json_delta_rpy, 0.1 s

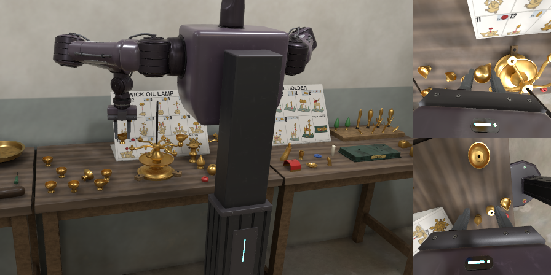R 367 -156 921, 0 0 -100, -99 17 0, 57. L 475 252 925, 0 0 -100, -18 -98 0, 36. Base. Camera -1132 511 1536, 87 -34 -35, -34 -94 6

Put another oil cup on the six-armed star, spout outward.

{"left": {"position": {"x": 1.5, "y": -11.6, "z": 8.5}, "rotation": {"roll": -0.1, "pitch": 0.0, "yaw": 8.6}, "grip": 0.26}}
